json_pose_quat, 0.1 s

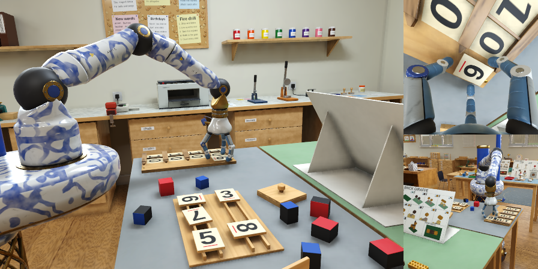R 626 45 791, -1 4 -100, 91 -42 -2, 73, tips 0 -45 146, 39 22 147, -38 22 147. Base. Camera -24 -777 1118, 56 80 -23, 81 -58 -4
{"arm": {"position": [0.626, 0.045, 0.791], "rotation": [0.021, -0.843, -0.537, -0.009], "gripper": 0.073, "thumb": [0.000, -0.045, 0.146], "index": [0.039, 0.022, 0.147], "middle": [-0.038, 0.022, 0.147]}, "base": [0.000, 0.000, 0.000]}

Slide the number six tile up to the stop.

{"arm": {"position": [0.619, 0.049, 0.798], "rotation": [0.079, -0.840, -0.535, -0.036], "gripper": 0.076, "thumb": [0.000, -0.046, 0.146], "index": [0.039, 0.023, 0.147], "middle": [-0.040, 0.023, 0.146]}}
